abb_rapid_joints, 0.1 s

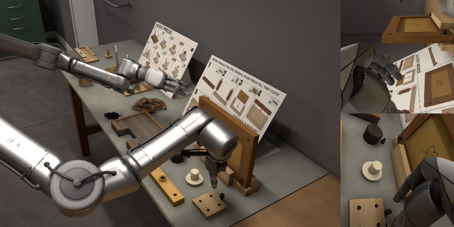R joints 34 53 -19 77 77 -73 -46, 687 -477 111, 2 -12 -99, 60 79 -9, 13, tips 15 30 134, 16 71 136, 7 47 80, -11 43 71. L joints 54 24 -64 64 11 7 -6, 831 -45 174, 83 -30 -46, 12 92 -37, 54, tips 13 -16 134, 25 -85 135, 6 -86 135, -11 -87 131. Torso joints 830. Base. Camera 212 -1024 791, 43 73 -53, 86 -51 0
T_ROB_R: MoveAbsJ [33.9,53.0,-18.5,76.7,76.5,-72.8,-45.9], vmax, fine, tool0;
T_ROB_R: g_MoveTo 12.6;
T_ROB_R: Set_thumb [15.2,30.1,133.8];
T_ROB_R: Set_index [16.2,71.0,135.6];
T_ROB_R: Set_middle [7.1,46.8,80.4];
T_ROB_R: Set_ring [-10.8,43.4,71.3];
T_ROB_L: MoveAbsJ [53.5,24.1,-64.3,64.2,10.6,7.3,-5.7], vmax, fine, tool0;
T_ROB_L: g_MoveTo 53.6;
T_ROB_L: Set_thumb [12.9,-16.0,133.9];
T_ROB_L: Set_index [25.0,-85.5,135.4];
T_ROB_L: Set_middle [6.1,-86.3,135.5];
T_ROB_L: Set_ring [-10.9,-86.8,131.4];
Set_torso [830.0];
Set_base [0.0,0.0,0.0];

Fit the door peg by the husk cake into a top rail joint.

T_ROB_R: MoveAbsJ [31.0,52.4,-15.9,76.6,80.8,-68.6,-63.3], vmax, fine, tool0;
T_ROB_R: g_MoveTo 13.0;
T_ROB_R: Set_thumb [15.4,29.8,133.7];
T_ROB_R: Set_index [16.2,70.9,135.4];
T_ROB_R: Set_middle [7.1,46.8,80.5];
T_ROB_R: Set_ring [-10.8,43.4,71.5];
T_ROB_L: g_MoveTo 53.7;
T_ROB_L: Set_thumb [13.2,-16.0,134.0];
T_ROB_L: Set_index [25.0,-85.2,135.4];
T_ROB_L: Set_middle [6.1,-86.1,135.5];
T_ROB_L: Set_ring [-10.9,-86.6,131.3];
Set_base [0.1,0.0,0.0];
